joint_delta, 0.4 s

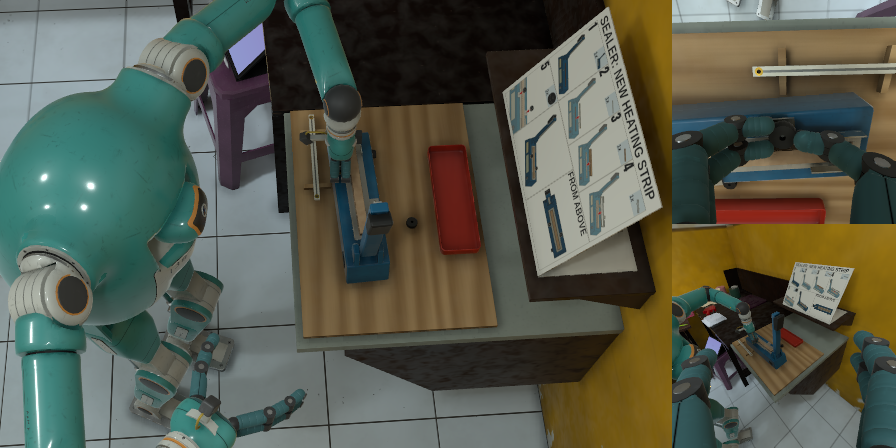R joints 52 72 21 97 131 -87 66, 412 -277 547, 24 93 -30, 97 -26 -4, 126, tips 0 -75 146, 12 74 147, -12 74 147. L joints 36 85 -34 129 -102 82 162, 334 333 97, 0 0 -100, -34 94 0, 16, tips 0 17 129, 12 -16 131, -12 -16 131. Torso joints 462. Base. Camera 634 -633 1816, -14 43 -89, 94 34 2

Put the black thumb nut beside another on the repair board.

L508512511506521507498485t500493497i500507497m500507497 B500500500
